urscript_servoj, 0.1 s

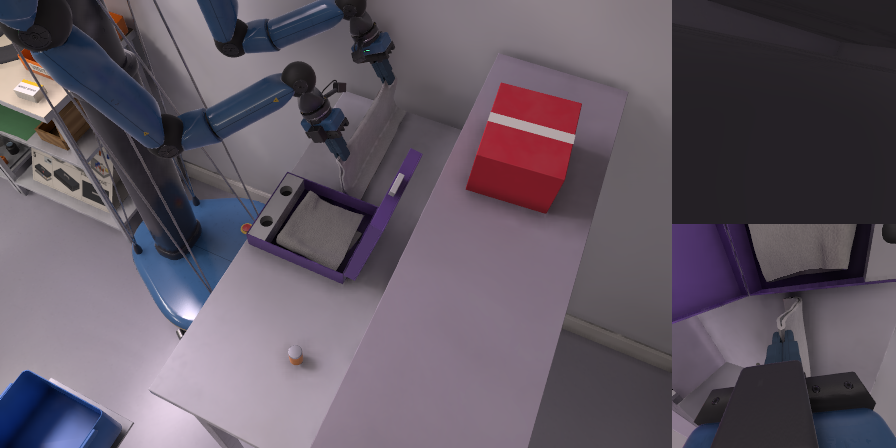R joints -42 15 97 -18 -91 128, 508 76 137, 47 0 -88, -88 0 -47, 4. L joints 25 1 114 12 -88 68, 507 361 137, 50 0 -87, 87 0 50, 4. Torso joints 790. Base. Camera 883 -717 1195, -24 48 -84, 90 44 -1
servoj([-0.7288, 0.2607, 1.6963, -0.3133, -1.5809, 2.2358]) # right
rq_move(243) # right
servoj([0.4289, 0.0260, 1.9861, 0.2104, -1.5316, 1.1854]) # left
rq_move(244) # left
set_torso([0.790])
set_base([0.000, 0.000, 0.0000])

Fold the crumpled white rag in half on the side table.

servoj([-0.7882, 0.1675, 1.7229, -0.3302, -1.5396, 2.3101]) # right
rq_move(255) # right
servoj([0.4835, -0.1008, 2.0115, 0.2466, -1.4262, 1.1125]) # left
rq_move(255) # left
